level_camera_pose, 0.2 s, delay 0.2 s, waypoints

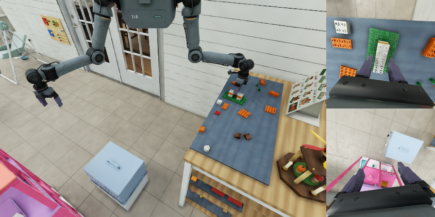R -725 691 769, 0 100 0, 100 0 -8, 94. L 529 760 957, 0 100 0, 64 0 77, 44. Base. Camera 1698, -2 70 72, 100 2 0
R319673442500600500600500492094 L632690489500600500564500577044 B500500500

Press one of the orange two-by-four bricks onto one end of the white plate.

L637685502500600500563500577049
